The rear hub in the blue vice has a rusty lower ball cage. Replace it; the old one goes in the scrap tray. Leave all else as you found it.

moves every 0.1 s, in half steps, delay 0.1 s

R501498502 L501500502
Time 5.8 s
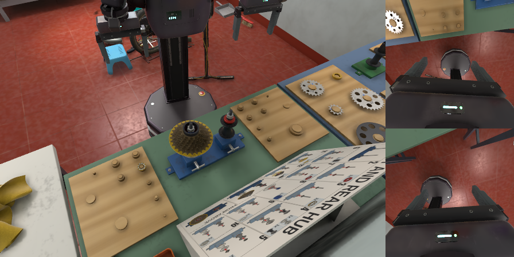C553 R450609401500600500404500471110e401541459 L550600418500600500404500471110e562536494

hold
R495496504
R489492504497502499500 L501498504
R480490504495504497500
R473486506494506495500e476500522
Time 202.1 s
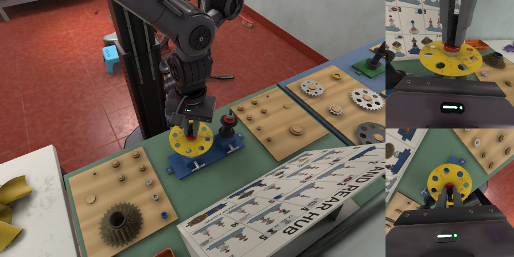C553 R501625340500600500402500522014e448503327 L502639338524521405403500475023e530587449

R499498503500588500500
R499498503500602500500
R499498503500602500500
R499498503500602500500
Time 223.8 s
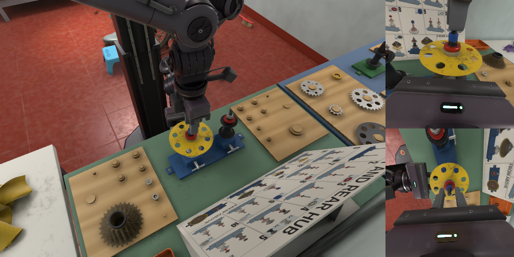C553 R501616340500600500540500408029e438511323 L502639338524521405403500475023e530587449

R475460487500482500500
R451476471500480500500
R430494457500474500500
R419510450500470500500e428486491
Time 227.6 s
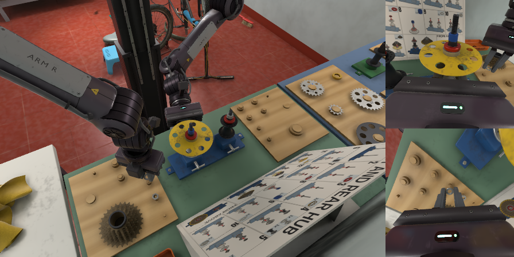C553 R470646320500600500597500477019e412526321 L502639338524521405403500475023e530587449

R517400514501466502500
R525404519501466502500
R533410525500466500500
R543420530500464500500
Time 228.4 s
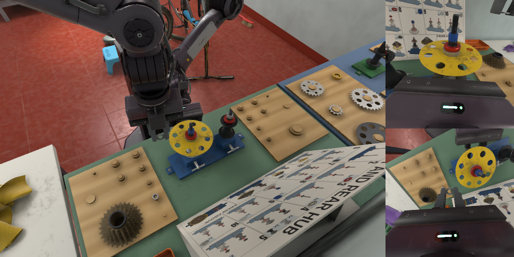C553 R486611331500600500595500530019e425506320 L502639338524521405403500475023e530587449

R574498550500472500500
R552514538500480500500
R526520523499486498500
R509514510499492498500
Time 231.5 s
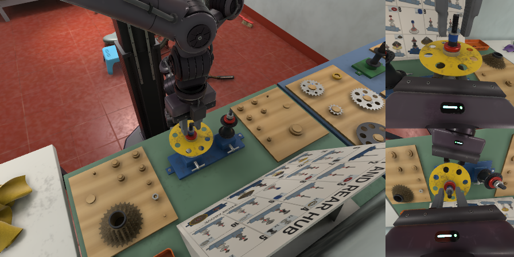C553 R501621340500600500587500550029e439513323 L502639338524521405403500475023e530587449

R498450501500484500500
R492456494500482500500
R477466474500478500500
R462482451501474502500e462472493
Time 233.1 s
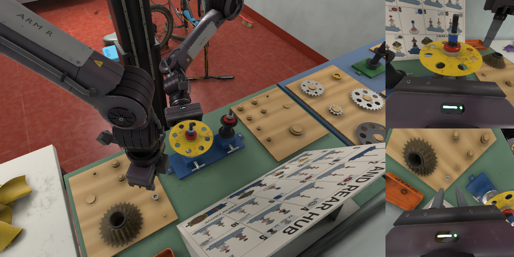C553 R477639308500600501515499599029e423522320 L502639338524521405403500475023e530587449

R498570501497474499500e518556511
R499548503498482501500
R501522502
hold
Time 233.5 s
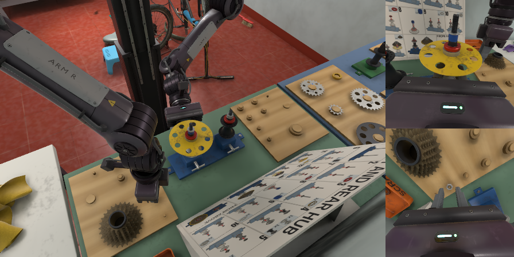C553 R476654308499600500497500600029e426531322 L502639338524521405403500475023e530587449

R501498502499500498500
hold
hold
R499506504
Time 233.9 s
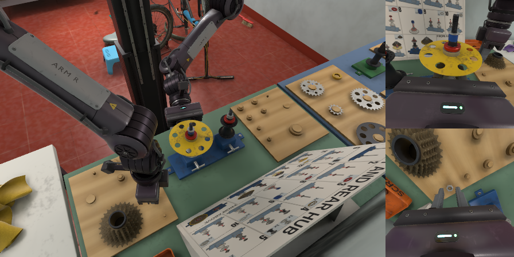C553 R476654307500600500497500600029e425531322 L502639338524521405403500475023e530587449

R497514503
R497516503
R499512503
R501506502
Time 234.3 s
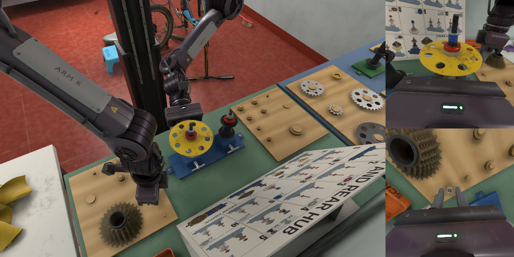C553 R476657308500600500497500600029e426533323 L502639338524521405403500475023e530587449

hold
hold
R501498502500500500471
hold
hold
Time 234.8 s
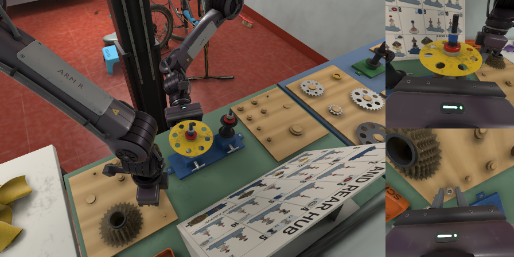C553 R476657307500600500497500600029e427533323 L502639338524521405403500475023e530587449

hold
hold
hold
hold
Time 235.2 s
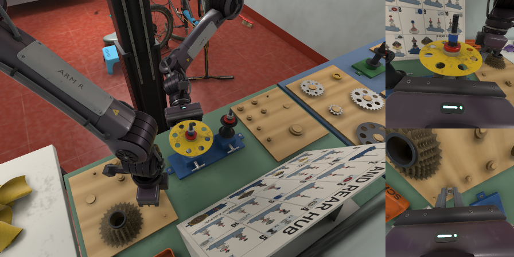C553 R476658307500600500497500600016e427533323 L502639338524521405403500475023e530587449

hold
R499476504500490500500
R499450504500478500500e484472490
R501432504498470501500e480466490
R504426505500466500500e484456490
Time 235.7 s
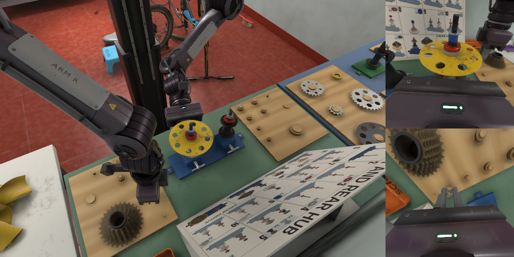C553 R476651308500600500486500599016e423528321 L502639338524521405403500475023e530587449

R505426509501464502500e491452492
R506430513501464502500
R511432515500464500500
R511434515500464500500
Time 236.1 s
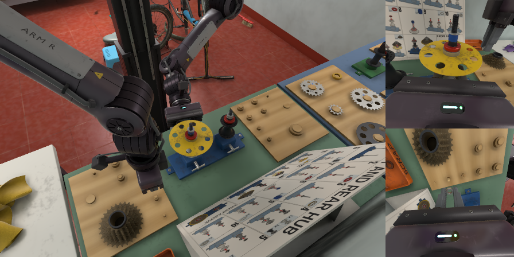C553 R477635309500600500460500592016e420517320 L502639338524521405403500475023e529586449

R512438519501464502500
R516444524501464502500
R519448528500464500500
R522452529500464500500
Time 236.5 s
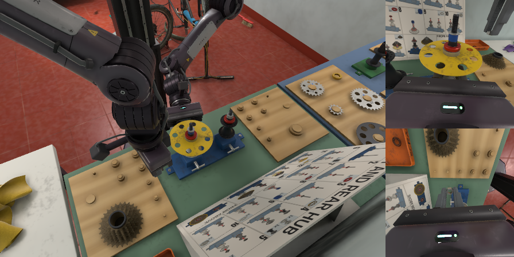C553 R480622313500600500436500577016e420508320 L502639338524521405403500475023e529586449

R523456535500464500500
R527460538500464500500
R530466541500464500500
R533472546500464500500
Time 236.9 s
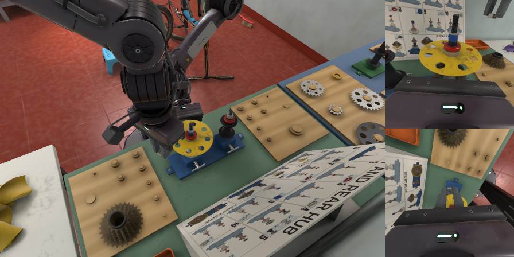C553 R485613320500600500417500556016e424502321 L502639338524521405403500475023e529586449

R538480553500464500500
R541486556500464500500
R544492560500464500500
R544500560500464500500
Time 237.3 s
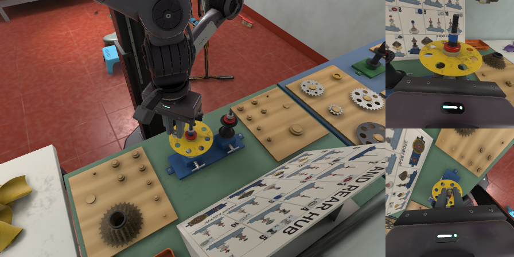C553 R494609331500600500405500532016e433500323 L502639338524521405403500475023e529586449

R534512548500468500500
R522518531500476500500
R511512515500486500500
hold
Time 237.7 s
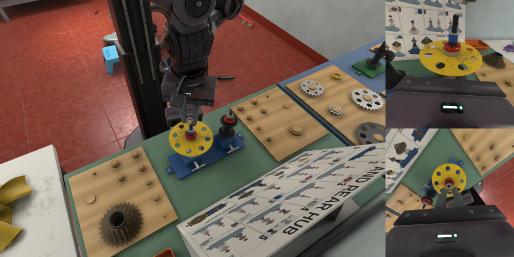C553 R501612340500600500401500510016e441501325 L502639338524521405403500475023e529586449

hold
hold
hold
hold
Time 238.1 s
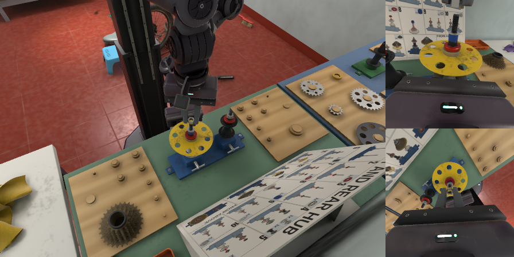C553 R501612340500600500400500509016e441501325 L502639338524521405403500475023e529586449

R499504503
R499510503
R499512503
R501510502
hold
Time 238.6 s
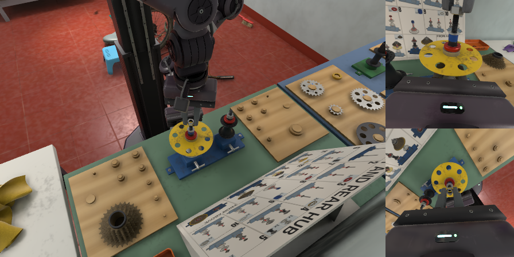C553 R501614340500600500400500510016e442503324 L502639338524521405403500475023e529586449

hold
hold
R499510503
R499520503
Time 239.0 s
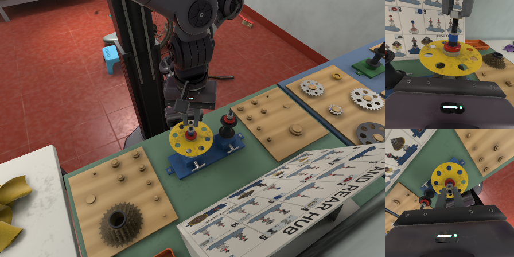C553 R501615340500600500400500510016e442504324 L502639338524521405403500475023e529586449

R501520504
R501514502
R499506503
hold
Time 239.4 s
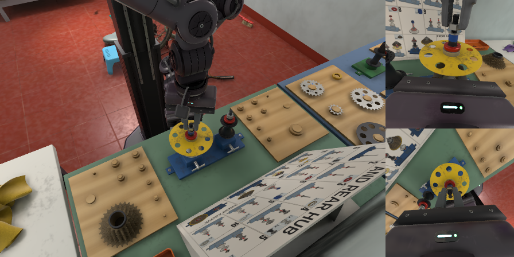C553 R501619340500600500400500510016e443506325 L502639338524521405403500475023e529586449

hold
R499502503500544500500
R499502503500590500500e490524495
R501502502500606500500 L499498503
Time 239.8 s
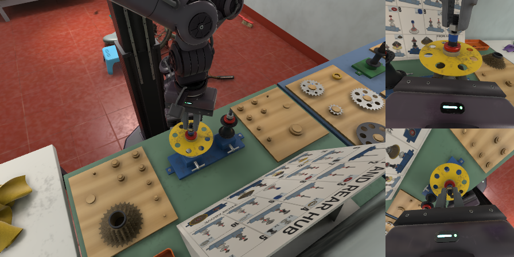C553 R501619340500600500409500541016e442508324 L502639338524521405403500475023e529587449

R501502502500606500500
R501502502499606498500
R501502502499606498500 L500498500
R501502502500608500500
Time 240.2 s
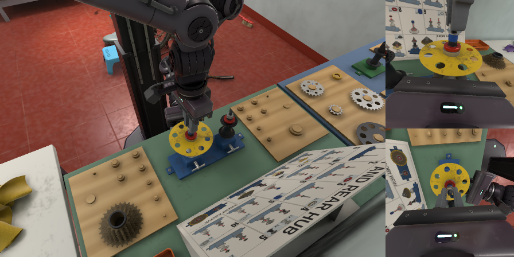C553 R501619340500600500465500594016e438515323 L502639338524521405403500475023e529587449

R501502502500608500500
R501502502500606500500
R501502502500606500500
R501502502500606500500e492524500
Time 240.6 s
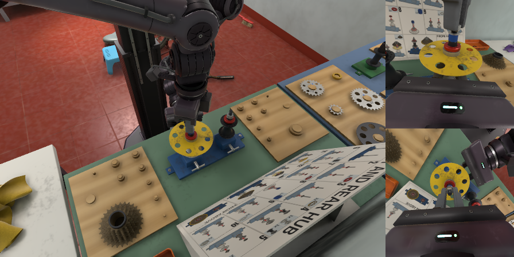C553 R501619340500600500543500590016e436521322 L502639338524521405403500475023e529587449

R501502502500608500500
R501502502500608500500e498508501
R501502502500606500500
R501502502498606501500e503504501
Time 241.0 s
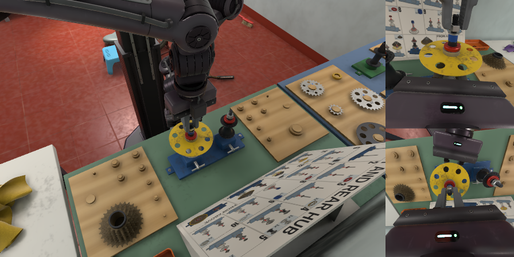C553 R501619340500600501595500531016e434524322 L502639338524521405403500475023e529587449

R501502502498608501500e504498501
R501502502500608500500e502494499
R501502502500606500500e504498501
R499502503500606500500e503504501
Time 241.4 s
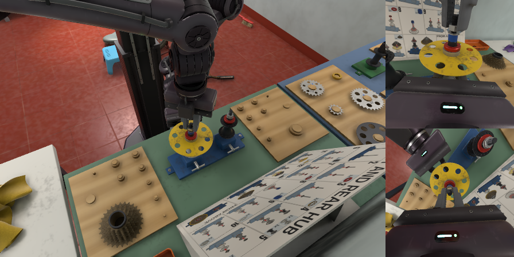C553 R501619340500600500588500453016e435523322 L502639338524521405403500475023e529587449

R499502503500606500500e503504501
R499502503500608500500
R499502503500608500500e503504501
R499502503500606500500e504498501
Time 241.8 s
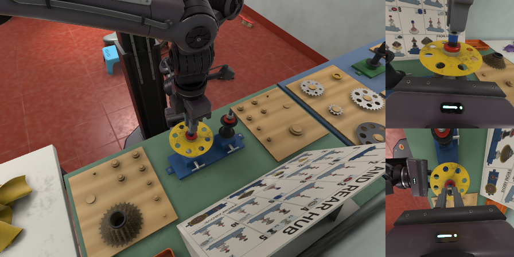C553 R501619340500600500527500404016e434524322 L502639338524521405403500475023e529587449

R499502503500606500500e506492500
R499502503500608500500
R499502503500606500500e499518503
R499502503502606499500
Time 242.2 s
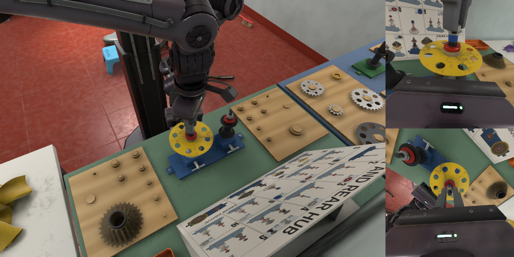C553 R501619340500600499450500413016e434525323 L502639338524521405403500475023e530587449

R499502503500600500515
R499502503500564500511
hold
hold
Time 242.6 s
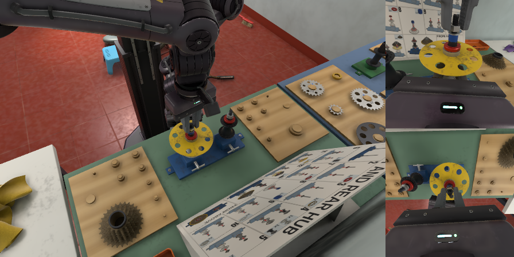C553 R501619340500600500416500446031e433529323 L502639338524521405403500475023e529587449

R501498502
hold
hold
hold
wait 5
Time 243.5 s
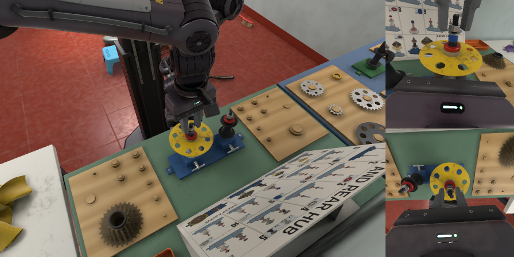C553 R501619340500600500416500446027e433529323 L502639338524521405403500475023e529587449

R498500501
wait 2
R499498503
R499498503500494500500
R499498503500456500500e506484498
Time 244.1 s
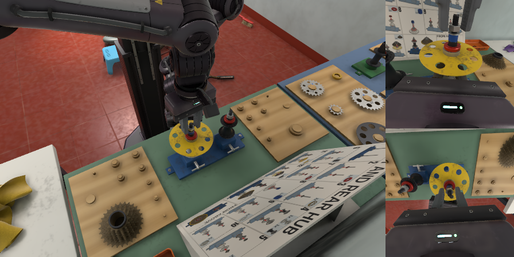C553 R501619340500600500417500444027e433529323 L502639338524521405403500475023e529587449

R499498503500416500500
R499498504500398500500
R499498503500394500500
R501498502500394500500e510472499
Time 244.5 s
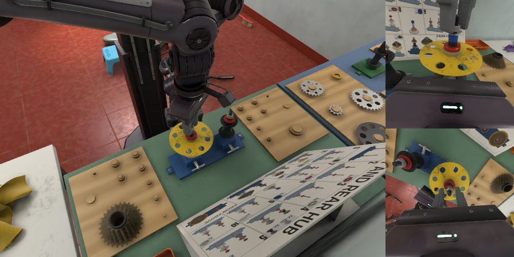C553 R501619340500600500474500404027e435524322 L502639338524521405403500475023e529587449

R498498501500394500500
R499498503500394500500
R499500503500396500500e515470502
R499498503500394500500
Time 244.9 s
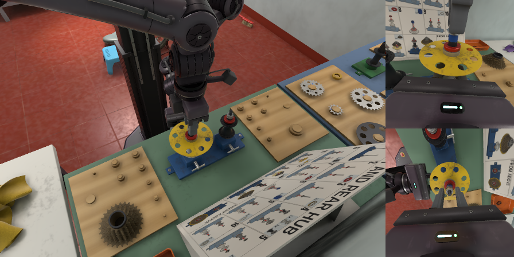C553 R501620340500600500551500414027e437517322 L502639338524521405403500475023e530587449

R499496503500394500500 L499498503
R501498502499396498500
R501500502499396498500e516468505
R499498503500394500500
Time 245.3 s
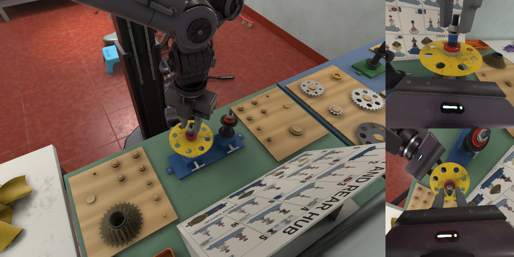C553 R501619340500600500597500477027e440511323 L502639338524521405403500475023e529587449

R499498503500394500500
R499500503500394500500
R499498503500394500500e518466511
R499496503500394500500
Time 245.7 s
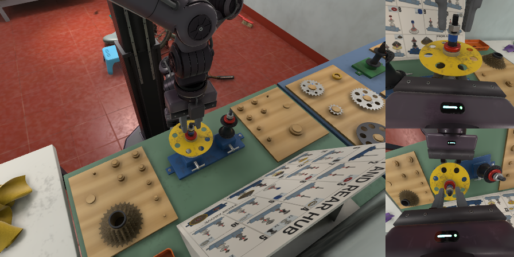C553 R501619340500600500584500555027e444504325 L502639338524521405403500475023e529587449

R498496501500396500500e513480508
R500498500500396500500e508490504
R498500501499394498500e503500501
R499500503499394498500e503500501
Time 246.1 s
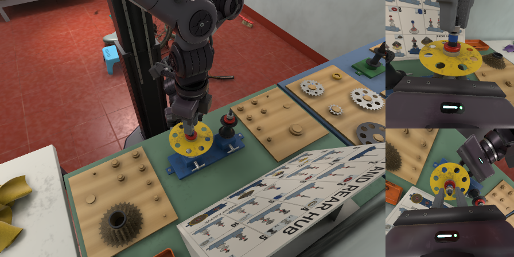C553 R501619340500600500519500598027e446501326 L502639338524521405403500475023e529587449

R499498503500394500500e503498501
R499498503500394500500e499508498
R501498502500394500500e500502500
R498498501500396500500e503500501
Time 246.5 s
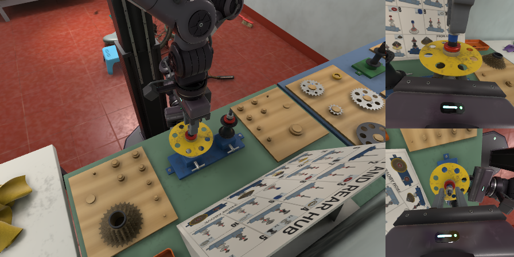C553 R501619340500600500442500581027e446501326 L502639338524521405403500475023e529587449

R499498503500402500500e503500501
R499498503500438500500
hold
hold
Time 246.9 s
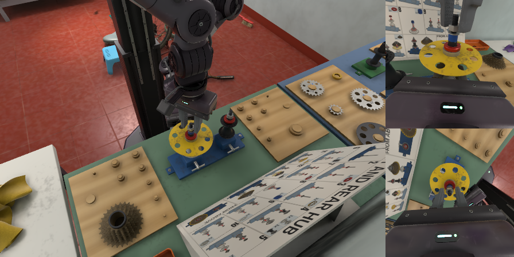C553 R501619340500600500411500546027e446500327 L502639338524521405403500475023e529587449

R499500503500500500473
hold
hold
hold
hold
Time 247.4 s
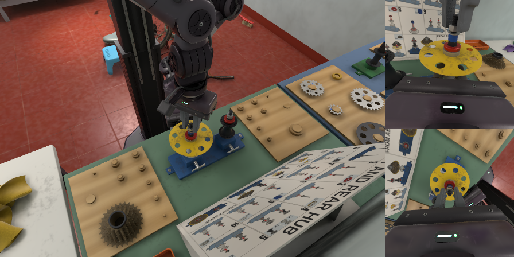C553 R501619340500600500411500546016e446500327 L502639338524521405403500475023e529587449

R499498503
hold
hold
R499498503500546500500
R499498503500590500500
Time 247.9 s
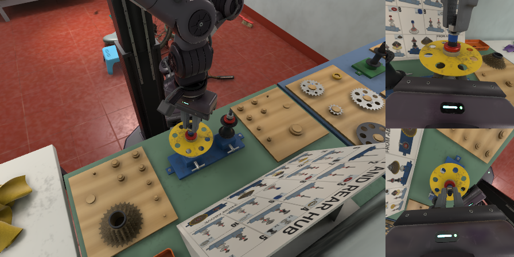C553 R501619340500600500413500550016e445501326 L502639338524521405403500475023e529587449

R499498503500604500500
R499498503500606500500
R499498503500606500500
R501498502500604500500
